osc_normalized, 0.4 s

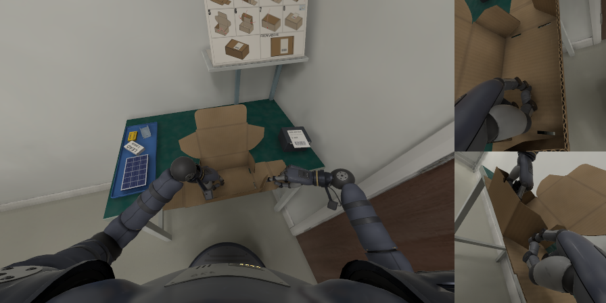R 416 -223 765, 14 42 -90, 29 85 44, 0, tips 33 78 94, 29 108 122, 5 40 64, -10 38 59, -22 37 55. L 388 77 776, -13 18 -98, -66 72 22, 0, tips 32 -78 94, 29 -111 121, 6 -40 64, -10 -38 58, -22 -37 55. Base. Head 0 52. Camera 123 0 1369, 62 0 -79, 0 -100 0

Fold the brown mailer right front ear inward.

[0.080, 0.311, 0.027, -0.129, -0.077, 0.262, 1.00, 0.000, 0.000, 0.000, 0.000, 0.000, 0.000, 0.000, 0.000, 0.000, 0.000, 0.000, 0.000, 0.000, 0.000, 0.000, 0.000, 0.000, 0.000, 0.000, 0.000, 0.000, 1.00, 0.000, 0.000, 0.000, -0.004, 0.007, -0.002, 0.000, 0.000, 0.000, 0.000, 0.000, 0.000, 0.000, 0.000, 0.000, 0.000, 0.000, 0.000, 0.000, 0.000]
